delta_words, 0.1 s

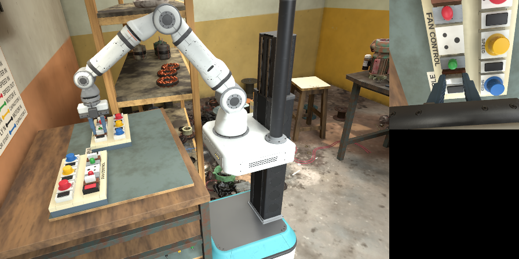R -430 486 954, 0 100 0, 96 0 27, 30. Base. Camera 566, -3 47 88, 100 7 0

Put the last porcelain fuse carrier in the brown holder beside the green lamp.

R down 2 tipright 1 open 15 B500500500
